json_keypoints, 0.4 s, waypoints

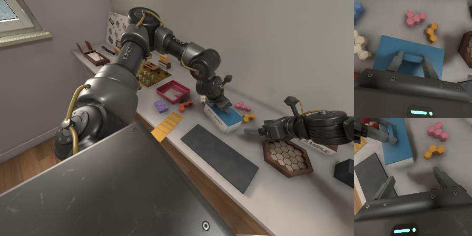R 565 96 101, 19 62 -76, 96 -29 0, 100. L 565 260 89, 60 -14 -79, -23 -97 0, 49. Base. Camera 100 61 521, 42 51 -75, 77 -64 0
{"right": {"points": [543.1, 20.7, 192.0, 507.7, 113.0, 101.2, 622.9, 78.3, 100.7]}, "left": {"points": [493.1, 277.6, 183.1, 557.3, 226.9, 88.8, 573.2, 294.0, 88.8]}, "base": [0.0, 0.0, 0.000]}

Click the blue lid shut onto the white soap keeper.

{"right": {"points": [543.0, 20.7, 191.6, 507.7, 112.9, 100.7, 622.8, 78.3, 100.3]}, "left": {"points": [494.9, 277.0, 182.0, 556.5, 215.5, 87.6, 577.5, 304.1, 87.6]}, "base": [0.0, 0.0, 0.001]}
